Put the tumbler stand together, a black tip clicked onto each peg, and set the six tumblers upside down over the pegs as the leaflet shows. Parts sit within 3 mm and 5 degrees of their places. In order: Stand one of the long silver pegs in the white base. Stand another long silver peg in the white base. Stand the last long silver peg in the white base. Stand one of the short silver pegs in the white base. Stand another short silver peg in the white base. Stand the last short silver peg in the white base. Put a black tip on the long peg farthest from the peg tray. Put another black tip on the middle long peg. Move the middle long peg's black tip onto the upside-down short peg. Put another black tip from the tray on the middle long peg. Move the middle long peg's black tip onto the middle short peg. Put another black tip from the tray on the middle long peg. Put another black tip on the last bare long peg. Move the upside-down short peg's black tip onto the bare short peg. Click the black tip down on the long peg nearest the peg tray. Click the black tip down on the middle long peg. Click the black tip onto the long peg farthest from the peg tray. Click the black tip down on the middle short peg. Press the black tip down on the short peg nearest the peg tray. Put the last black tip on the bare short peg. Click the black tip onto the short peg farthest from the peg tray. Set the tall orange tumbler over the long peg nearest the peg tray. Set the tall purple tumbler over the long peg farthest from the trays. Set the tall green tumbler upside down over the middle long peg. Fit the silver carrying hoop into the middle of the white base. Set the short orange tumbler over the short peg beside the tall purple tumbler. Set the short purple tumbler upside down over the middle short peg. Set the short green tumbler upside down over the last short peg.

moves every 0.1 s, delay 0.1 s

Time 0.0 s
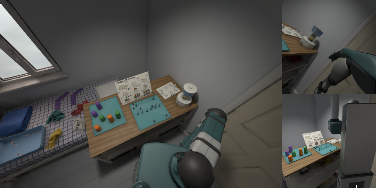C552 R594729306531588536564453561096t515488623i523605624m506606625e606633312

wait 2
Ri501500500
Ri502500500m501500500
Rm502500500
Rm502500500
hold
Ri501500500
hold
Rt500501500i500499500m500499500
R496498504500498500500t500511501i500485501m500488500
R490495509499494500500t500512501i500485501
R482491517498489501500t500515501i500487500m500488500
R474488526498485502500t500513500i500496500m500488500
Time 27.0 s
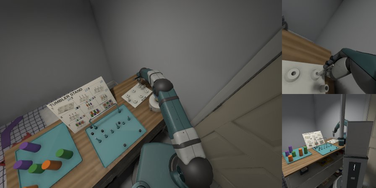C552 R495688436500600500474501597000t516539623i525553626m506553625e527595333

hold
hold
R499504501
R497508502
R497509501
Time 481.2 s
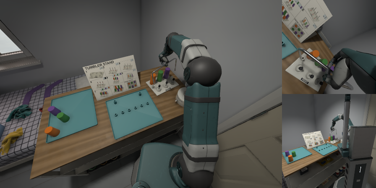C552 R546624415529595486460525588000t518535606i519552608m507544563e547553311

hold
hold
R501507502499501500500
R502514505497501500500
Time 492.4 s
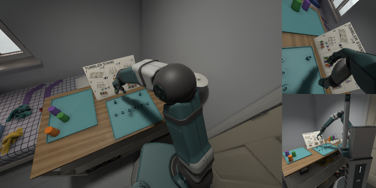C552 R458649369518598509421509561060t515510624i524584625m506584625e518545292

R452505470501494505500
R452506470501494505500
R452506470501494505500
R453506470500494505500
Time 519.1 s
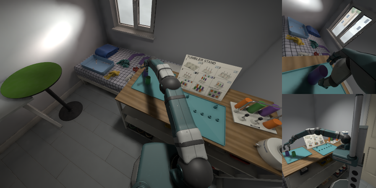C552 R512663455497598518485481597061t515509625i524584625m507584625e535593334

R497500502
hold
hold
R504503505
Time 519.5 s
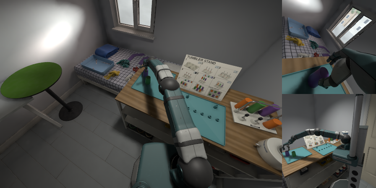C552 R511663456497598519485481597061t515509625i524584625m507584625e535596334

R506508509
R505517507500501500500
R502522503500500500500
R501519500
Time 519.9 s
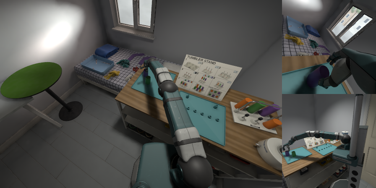C552 R513668459497598518485481597061t515509625i524584625m507584625e535603336

R501514500
R501508500
R500505500
R500502500
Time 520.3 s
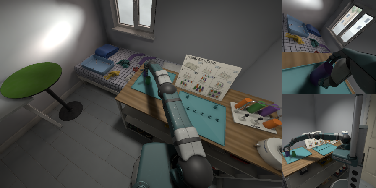C552 R513673459497598519485481597061t515509625i524584625m507584625e535607336

hold
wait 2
Rt500505500i499495500m500495500
hold
Ri500495500m500495500
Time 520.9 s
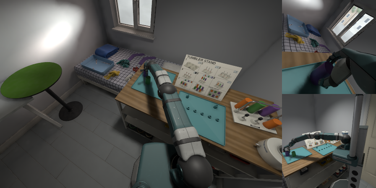C552 R513674459497598519485481597059t515510625i524583625m507584626e535608336

Rt500504500i500495500m500495500
Rt500504500i500495500m500495500
Rt500504500i500495500m500495500
Rt500499500i500499500m500495500
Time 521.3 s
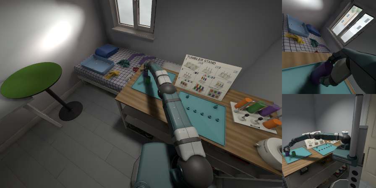C552 R513674459497598519485481597046t515515625i524576625m507576626e535608336

Rt500501500m500499500
Rt500505499i500498499m500498499
Rt500511499i500496500m500497499
Rt501512498i499495499m500496498
hold
R503496498t501511498i499493499m500494498
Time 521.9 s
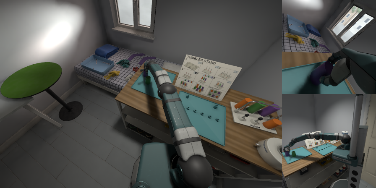C552 R513674459497598519485481597044t515516624i524576625m507575625e535608336

R508490494500501500500
R518485486500502500500
R531484476500504500500m499495499
R539483470500505500500
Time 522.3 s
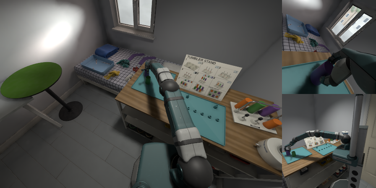C552 R518670455498598519487481597043t515516624i524575625m507574625e539591334

R543484467499506500500
R544485466499506500500
R544487467499506500500
R545487467499507500500
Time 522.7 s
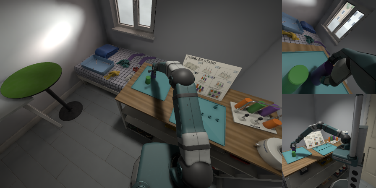C552 R534664442499598520495480598043t515516624i524575625m506574625e544574327

R546488467499507500500
R546488467499507500500
R546489467499507500500
R546489467499508500500
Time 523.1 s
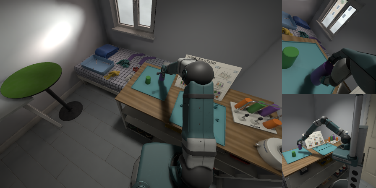C552 R552658428501598520505480598043t515516624i524575625m506574625e551560318

R547490468499508500500
R547491468499508500500
R548492467499509500500
R548492467499509500500
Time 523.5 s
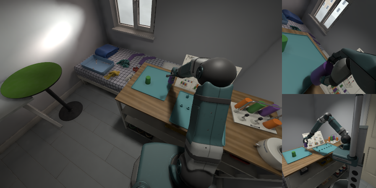C552 R571654414503598519516481597043t515516624i524575625m506574625e558551309

R548492468500509500500
R548493467500510500500
R548494467499510500500
R548494467499510500500
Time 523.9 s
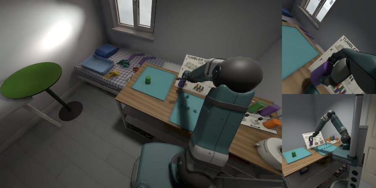C552 R591651400506598519530480593043t515516624i524575625m506574625e563545300

R548494467500510500500
R548494466500511499500
R548494466499511500500
R548495465499511500500
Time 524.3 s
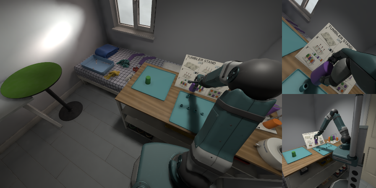C552 R610648386508598518544480588043t515516624i524575625m506574625e568542292

R548495465500511499500
R547495465500511499500t500511498m501495499
R546495465499511500500
R547495464499511500500
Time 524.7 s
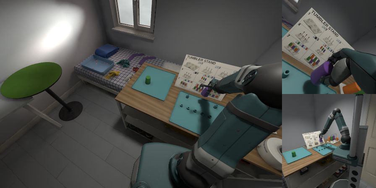C552 R629646372511598516557480580043t515516624i524575625m506574625e572540286

R547495463500511500500
R546496463500511499500
R546496463500511499500
R546497462500511500500
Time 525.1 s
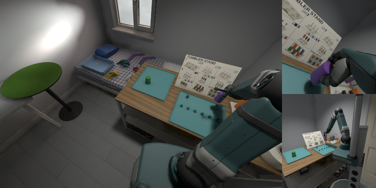C552 R650644355514598513571481568043t515516624i524575625m507574625e578540280

R545498462500511500500
R545499462500511500500
R546500463500510500500
R548502466499510499500
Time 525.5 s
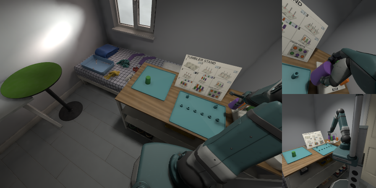C552 R669643340516598511581481555043t515516624i524575625m507574625e585541276

R550506470499509499500
R553508476500508499500
R554509481500507500500
R554510486500506500500
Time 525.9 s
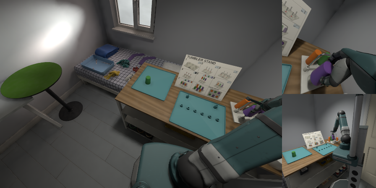C552 R687645330517598509587481546043t515516624i524575625m507574625e593546276

R553511491500505499500
R544510494500504499500t502512499
R531508497
R519504499500501499500
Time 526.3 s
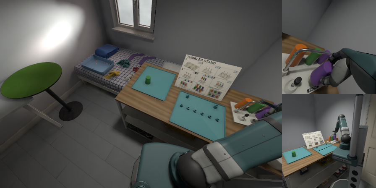C552 R710650325517598507591482538043t515516624i524575625m507574625e608559277

R511502500
R506501500
hold
hold
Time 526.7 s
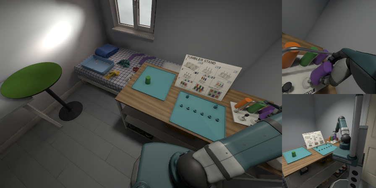C552 R715651325517598507591481538043t515516624i524575625m507574625e610561278

hold
R500507501502501499500
R500515501503502500500
R499525501
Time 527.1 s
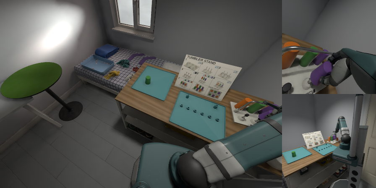C552 R715653325518598508591480536043t515516624i524575625m507574625e610562278

R500531501
R500528500
R500522500
R499517500
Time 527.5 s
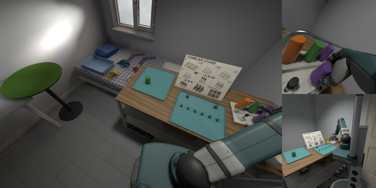C552 R715665325518598509591480536043t515516624i524575625m507574625e614567279

R499514500
R500510500
R500505500
R500502499
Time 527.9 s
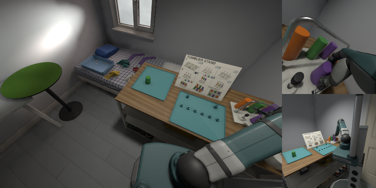C552 R715670326518598509591480536043t515516624i524575625m507574625e616571280

hold
R500500500
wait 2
R500500500
Rt500506500i500497500m500498500
Rt500499500i500499500m500499500
Rt500498500i500502500m500502500
Rt500496500i500504500m500504500
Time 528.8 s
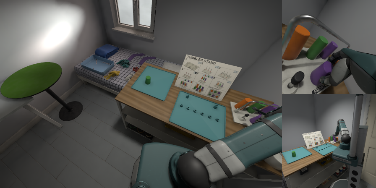C552 R715671326518598509591480536045t515515624i524575626m507574625e616571280

Rt500493500i500509500m500510500
Rt500494500i500508500m500509500
Rt500497500i500505500
hold
